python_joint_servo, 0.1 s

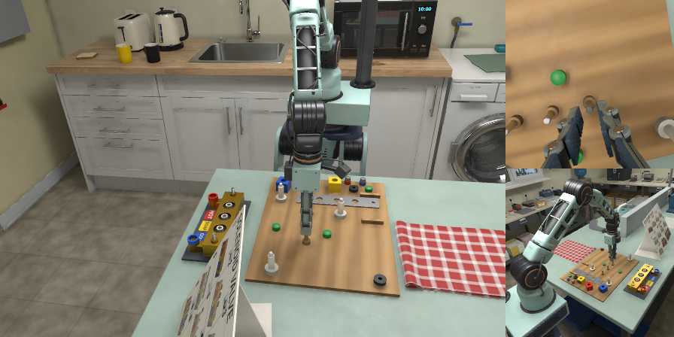R joints 4 46 12 87 -12 48 -82, 593 37 72, 1 0 -100, 100 7 1, 22. Torso joints 418. Base. Camera 1386 148 709, -82 -25 -51, -26 96 -5
arm.servo_j([0.076, 0.801, 0.210, 1.519, -0.202, 0.834, -1.437])
arm.gripper.move(0.022)
torso.move(0.418)
base.move(0.000, 0.000, 0.000)

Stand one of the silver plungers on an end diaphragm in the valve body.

arm.servo_j([0.073, 0.828, 0.205, 1.522, -0.209, 0.804, -1.433])
